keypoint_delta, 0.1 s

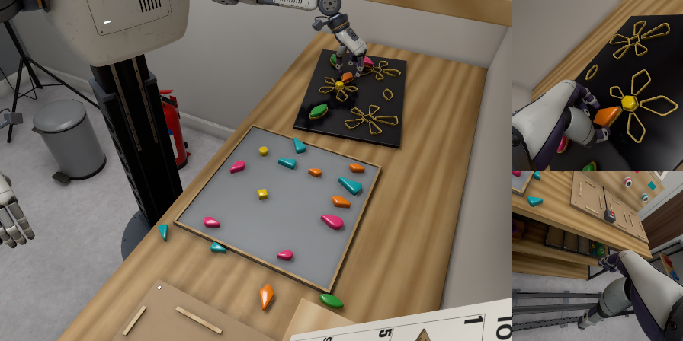R -508 639 476, 0 100 0, 60 0 -80, 96, tips 15 -12 123, 21 106 124, 4 106 125, -13 107 122, -28 104 102. L 291 686 1084, 0 100 -4, -81 2 58, 24, tips 15 -20 124, 15 -74 125, 7 -44 69, -10 -40 61, -22 -39 55. Base. Camera 724, -1 73 69, 100 2 0

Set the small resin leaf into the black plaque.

R500500500 L497482484496500505504500500t500506500i500494500m500501505r500500502l500499503 B500500500
